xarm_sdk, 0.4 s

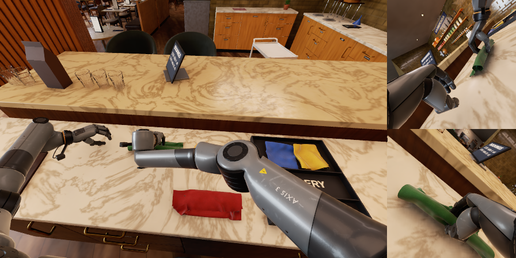R 572 239 33, 1 0 -100, 100 2 1, 11, tips 17 32 122, 25 60 124, 6 60 124, -14 68 121. L 583 492 55, 34 -33 -88, -62 62 -48, 21, tips 17 -28 123, 25 -65 125, 6 -65 125, -14 -65 121. Base. Head 6 46. Camera 131 8 645, 69 7 -72, 10 -100 0
right.set_servo_cartesian([572.2, 238.5, 33.4, 179.4, 0.3, 91.0])
right.set_gripper_position(100)
right.move_thumb(17.3, 32.4, 122.4)
right.move_index(24.7, 60.0, 124.2)
right.move_middle(5.6, 60.2, 124.0)
right.move_ring(-14.5, 68.0, 120.7)
left.set_servo_cartesian([583.3, 492.3, 54.7, -151.3, 0.5, -135.1])
left.set_gripper_position(182)
left.move_thumb(16.7, -28.0, 123.4)
left.move_index(25.1, -65.0, 124.7)
left.move_middle(5.6, -65.2, 124.7)
left.move_ring(-14.2, -65.3, 120.9)
base.move(0.0, 0.0, 0.0)
head.move(5.6, 45.8)

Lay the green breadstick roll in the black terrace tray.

right.set_servo_cartesian([571.8, 237.9, 45.0, 179.4, 0.3, 91.0])
right.set_gripper_position(0)
right.move_thumb(18.0, 38.1, 120.9)
right.move_index(24.8, 56.8, 123.3)
right.move_middle(5.6, 58.4, 123.4)
right.move_ring(-14.6, 68.4, 120.7)
left.set_servo_cartesian([583.2, 492.2, 54.7, -151.3, 0.5, -135.1])
left.set_gripper_position(184)
left.move_thumb(16.8, -27.5, 123.2)
left.move_index(24.8, -65.4, 124.3)
left.move_ring(-14.6, -65.7, 120.5)
base.move(0.1, 0.0, 0.0)
